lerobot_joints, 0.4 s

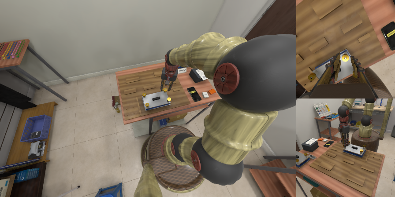R joints 6 -10 29 113 0 48 20, 437 -42 110, -1 0 -100, -43 -90 0, 37. Torso joints 107. Camera 39 177 760, 46 -10 -88, -21 -98 0
{"j1.pos": 6.0, "j2.pos": -10.2, "j3.pos": 29.4, "j4.pos": 113.0, "j5.pos": -0.1, "j6.pos": 48.1, "j7.pos": 19.8, "grip.pos": 28, "t1.pos": 106.9}

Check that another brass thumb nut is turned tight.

{"j1.pos": 6.0, "j2.pos": -10.0, "j3.pos": 30.1, "j4.pos": 113.2, "j5.pos": -0.2, "j6.pos": 46.6, "j7.pos": 19.5, "grip.pos": 13, "t1.pos": 107.0}
